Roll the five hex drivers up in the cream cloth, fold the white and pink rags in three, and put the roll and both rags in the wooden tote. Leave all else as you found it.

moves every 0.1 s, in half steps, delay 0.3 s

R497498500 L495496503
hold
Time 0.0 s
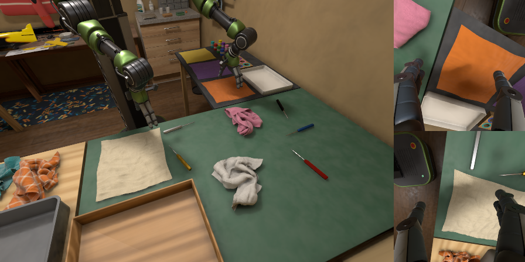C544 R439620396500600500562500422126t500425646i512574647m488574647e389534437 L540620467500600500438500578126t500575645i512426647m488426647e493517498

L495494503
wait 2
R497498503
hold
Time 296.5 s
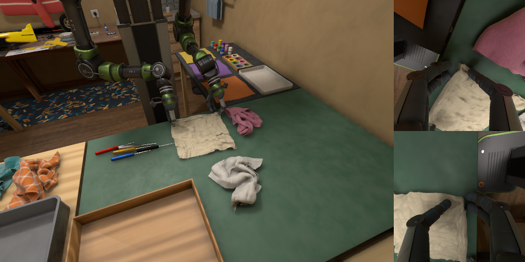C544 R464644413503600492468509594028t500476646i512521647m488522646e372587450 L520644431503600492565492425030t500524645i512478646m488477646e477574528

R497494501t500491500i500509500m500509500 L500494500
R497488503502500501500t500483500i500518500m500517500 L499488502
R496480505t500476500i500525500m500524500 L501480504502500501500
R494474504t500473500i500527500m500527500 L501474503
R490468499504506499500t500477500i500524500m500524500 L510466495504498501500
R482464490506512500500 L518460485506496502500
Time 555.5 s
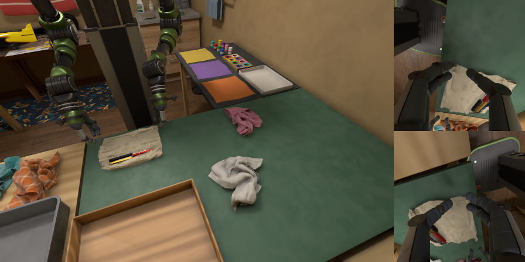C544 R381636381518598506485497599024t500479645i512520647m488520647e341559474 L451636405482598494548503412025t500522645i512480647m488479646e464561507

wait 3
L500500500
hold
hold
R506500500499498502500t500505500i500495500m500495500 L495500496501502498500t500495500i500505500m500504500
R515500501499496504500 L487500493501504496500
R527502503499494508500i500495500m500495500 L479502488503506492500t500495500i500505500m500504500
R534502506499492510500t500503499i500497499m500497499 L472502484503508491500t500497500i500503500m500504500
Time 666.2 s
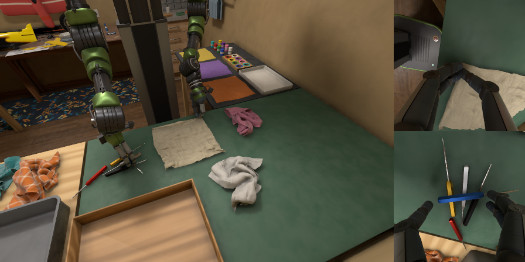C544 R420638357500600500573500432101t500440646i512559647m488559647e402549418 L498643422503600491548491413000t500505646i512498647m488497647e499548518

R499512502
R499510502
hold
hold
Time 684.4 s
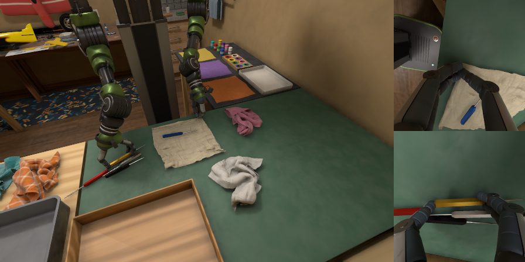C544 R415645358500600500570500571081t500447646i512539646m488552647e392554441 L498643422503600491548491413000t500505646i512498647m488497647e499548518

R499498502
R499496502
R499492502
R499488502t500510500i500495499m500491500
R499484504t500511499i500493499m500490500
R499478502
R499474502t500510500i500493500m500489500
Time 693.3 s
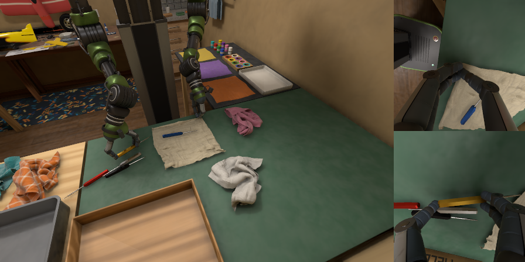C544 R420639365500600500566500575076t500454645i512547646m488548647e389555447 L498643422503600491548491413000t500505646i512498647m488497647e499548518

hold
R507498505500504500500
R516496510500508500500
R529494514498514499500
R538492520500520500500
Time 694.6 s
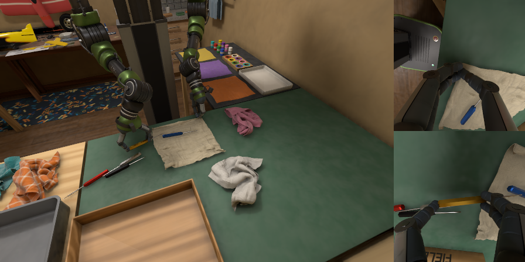C544 R434637371502600501580498560076t500454645i512547646m488548647e393554443 L498643422503600491548491413000t500505646i512498647m488497647e499548518

R577500535505528493500
R575500535505526493500
R569502533505524493500
R561506530505522491500
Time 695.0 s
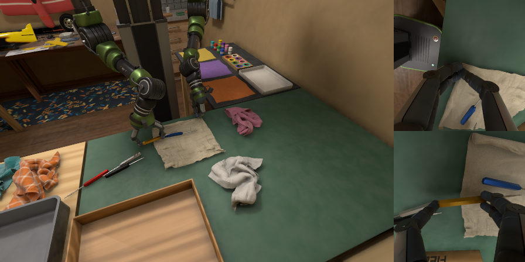C544 R447637377507600502588493546076t500454645i512547646m488548647e398554439 L498643422503600491548491413000t500505646i512498647m488497647e499548518

R552512527503518491500
R541516523503514491500
R532516518503510492500
R523516512502508494500
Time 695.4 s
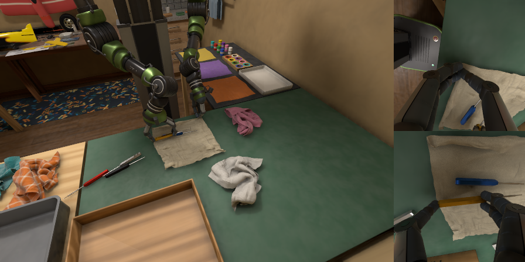C544 R459637382511599503594489533076t500454645i512547646m488548647e404553436 L498643422503600491548491413000t500505646i512498647m488497647e499548518

R512516508
R507514505
R501512503
R499508502
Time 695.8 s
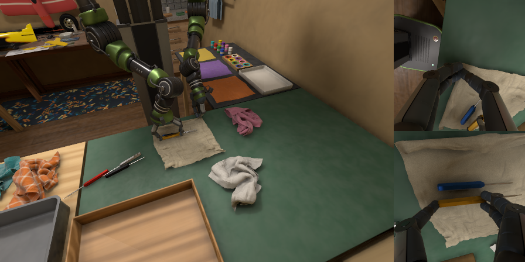C544 R465640385515599504595484526076t500454645i512547646m488548647e407552434 L498643422503600491548491413000t500505646i512498647m488497647e499548518

R497506501
hold
hold
hold
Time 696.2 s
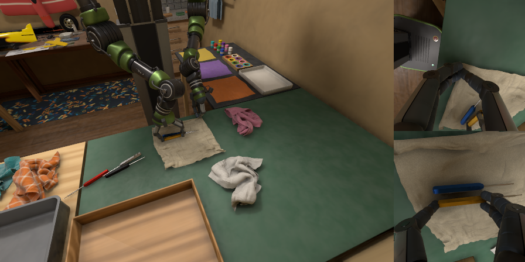C544 R466643386516599504595484525076t500454645i512547646m488548647e409552434 L498643422503600491548491413000t500505646i512498647m488497647e499548518

Rt500508500i500492500m500492500
Rt500499501i500500501m500500501
Rt500489500i500509500m500508500
Rt500486500i500511500m500511500
Rt500485499i500512499m500512499
Rt500487499i500509499m500509499
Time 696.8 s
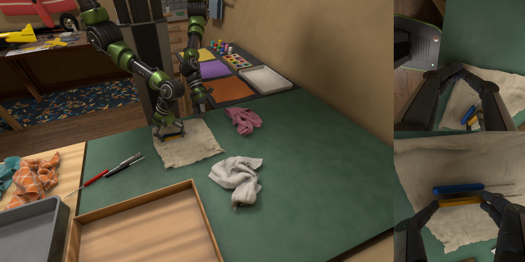C544 R466643386516599504595484525077t500454646i512548647m488548647e409552433 L498643422503600491548491413000t500505646i512498647m488497647e499548518

Rt500490498i500503499m500503499
Ri500499500
Rt500495499m500498500
hold
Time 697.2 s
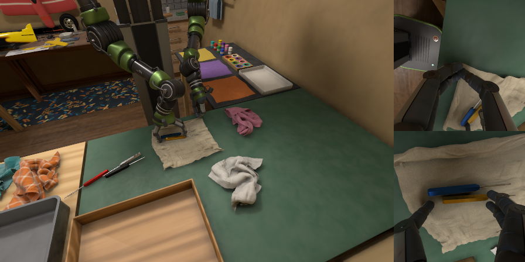C544 R466643385516599504595484525101t500441646i512560646m488560647e409552433 L498643422503600491548491413000t500505646i512498647m488497647e499548518

Rt500498500
Rt500499500
Rt500499500
Rt500501500
hold
R497496501t500501500
R497492501t500502500
R497484501
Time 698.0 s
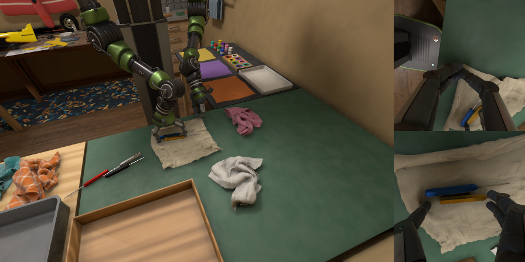C544 R466643385516599504595484525105t500437645i512559646m488559646e409552433 L498643422503600491548491413000t500505646i512498647m488497647e499548518

R496476501
R485474495499498502500t500501500
R474476484500494506500
R456482470499490510500
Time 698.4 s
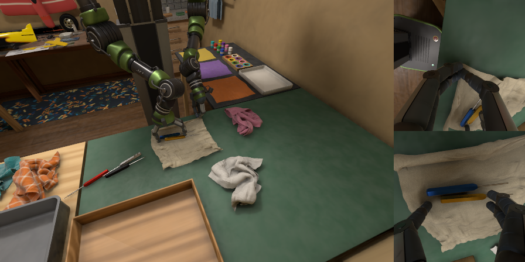C544 R466641385516599504595484525103t500439645i512559646m488559646e408552434 L498643422503600491548491413000t500505646i512498647m488497647e499548518

R441486458497486514500
R428490445495484515500
R420494438493482513500
R413500429494482511500
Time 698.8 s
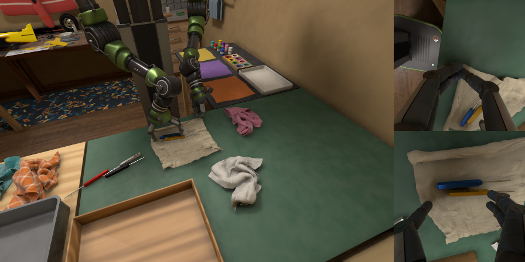C544 R461638382512599504595487529103t500439645i512559646m488559646e406552434 L498643422503600491548491413000t500505646i512498647m488497647e499548518

R408504423495482507500
R405506420496482505500
R404508417497482503500
R404510417497480503500
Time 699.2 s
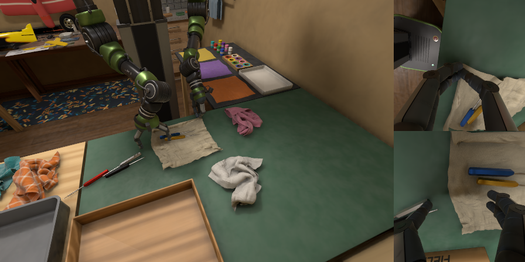C544 R448637372505600502592494538103t500439645i512559646m488559646e403553434 L498643422503600491548491413000t500505646i512498647m488497647e499548518

R404510417497480503500
R406508418496482505500
R408508419496482505500
R421506430496484505500
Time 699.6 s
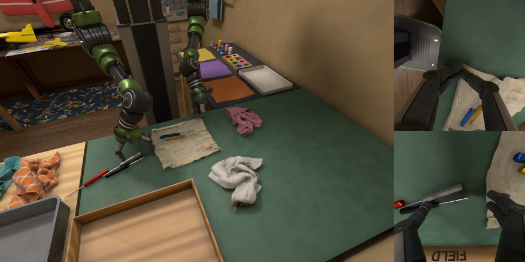C544 R433639358503600502588496548103t500439645i512559646m488559646e400553432 L498643422503600491548491413000t500505646i512498647m488497647e499548518

R436506446497488503500
R460502469
R480500484
hold
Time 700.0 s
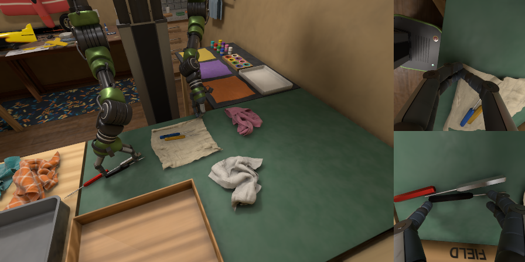C544 R418640345501600501582498557103t500439645i512559646m488559646e399552428 L498643422503600491548491413000t500505646i512498647m488497647e499548518

hold
hold
hold
hold
R501498503
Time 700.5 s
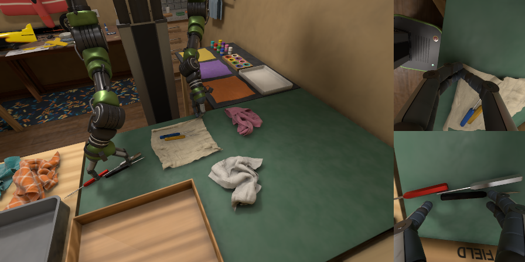C544 R415640342500600500581499558103t500439645i512559646m488559646e398552426 L498643422503600491548491413000t500505646i512498647m488497647e499548518

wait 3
R504510508500502500500
R507522511500504500500
R507528511
R504526508
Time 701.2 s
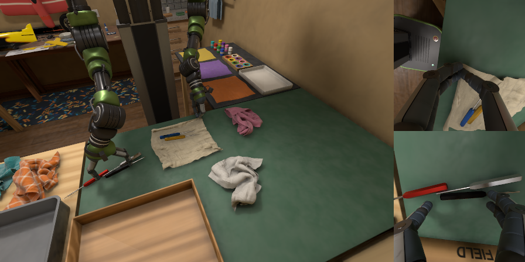C544 R415640342500600500581500558103t500439645i512559646m488559646e398552426 L498643422503600491548491413000t500505646i512498647m488497647e499548518

R500518506
R499512504
R497506503
R496506505
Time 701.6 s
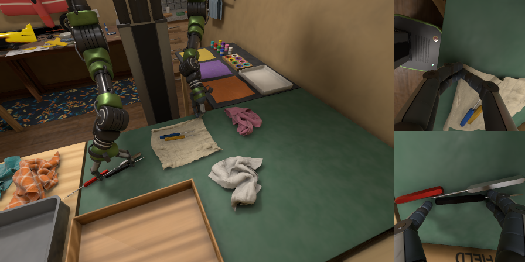C544 R416644343500600500582500557103t500439645i512559646m488559646e399551424 L498643422503600491548491413000t500505646i512498647m488497647e499548518

hold
Rt500501501
hold
hold
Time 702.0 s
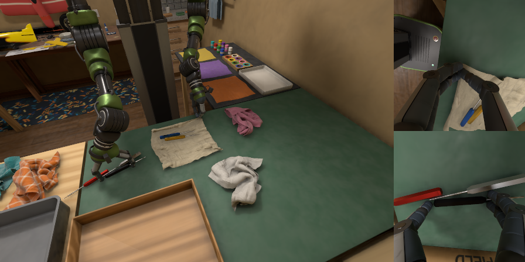C544 R416645343501600500582499557103t500439645i512559646m488559646e399551424 L498643422503600491548491413000t500505646i512498647m488497647e499548518

Rt500505500i500494500m500494500
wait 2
Rt500506501i500493501m500493501
Rt500506501i500493501m500493501
Ri500493501
Rt500506500
Ri500494500m500494500
Rt500506500
Rt500506501i500493501m500494501
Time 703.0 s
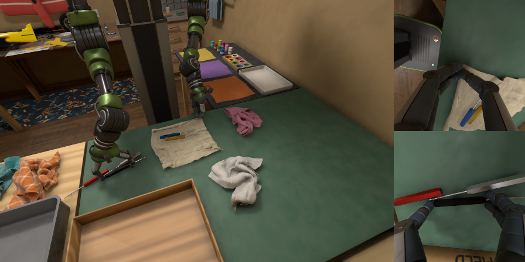C544 R416645343501600500582499557094t500444645i512555646m488555646e399551424 L498643422503600491548491413000t500505646i512498647m488497647e499548518

Rt500507501i500493501m500493501
hold
Rt500501500m500499500
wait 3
Rt500502500i500498500m500498500
Rt500506501i500495501m500495501
Rt500510501i500492501m500492501
Rt500513501i500490501m500490501
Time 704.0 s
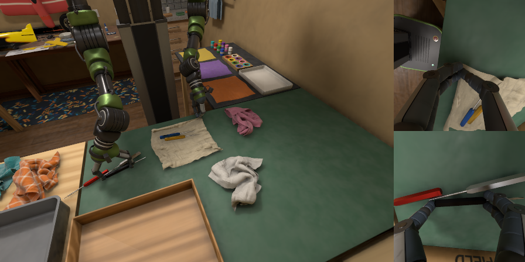C544 R416645343501600500582499557088t500447645i512552646m488552646e399551424 L498643422503600491548491413000t500505646i512498647m488497647e499548518

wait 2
R499506504t500511500i500490500m500491500
R499502504
R499498504
R499492504
R499486504
R499480504
R499476504t500511499i500491500m500491500
R499472502
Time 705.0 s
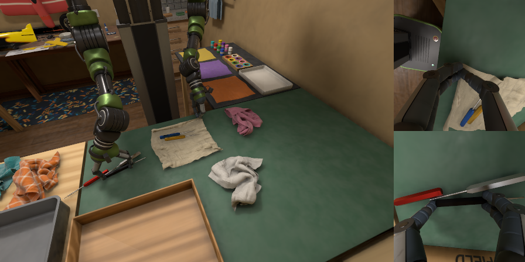C544 R416645343501600500582499557082t500450645i512549646m488549646e399552425 L498643422503600492548491413000t500505646i512498647m488497647e499548518

R499474502t500511499i500491500m500490500
R500480500
R499486502
hold
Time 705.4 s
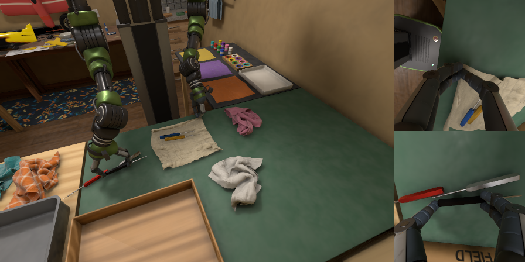C544 R416641344500600500582499557076t500453645i512547646m488547646e398552427 L498643422503600491548491413000t500505646i512498647m488497647e499548518

hold
hold
hold
R507498505500502500500
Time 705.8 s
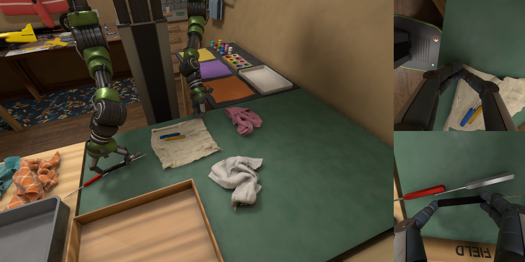C544 R416639344500600500582500557076t500454645i512547647m488547647e398552428 L498643422503600491548491413000t500505646i512498647m488497647e499548518

R516496510500504500500
R530494517500508500500
R542492525500510500500
R554492534500510500500
R564494540500512500500
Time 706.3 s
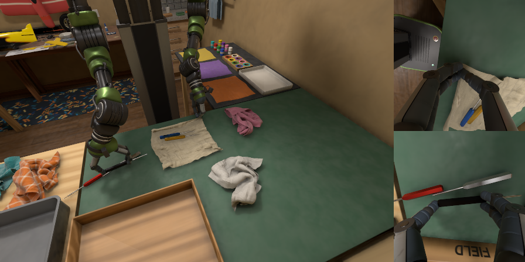C544 R417638344500600500583500555076t500454645i512547647m488547647e398552428 L498643422503600491548491413000t500505646i512498647m488497647e499548518

R576496548500512500500
R584498555500514500500
R591500560501514498500
R593502560501514498500
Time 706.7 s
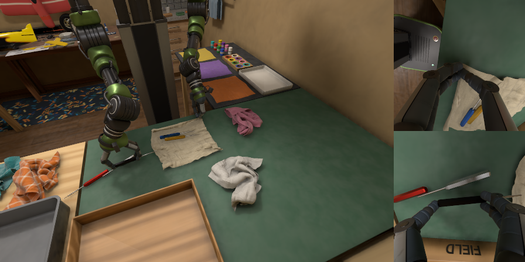C544 R426637350500600500587500550076t500454645i512547647m488547647e400552428 L498643422503600491548491413000t500505646i512498647m488497647e499548518

R595502561503512499500
R595502561502512501500
R595502561502512501500
R591502560501514498500
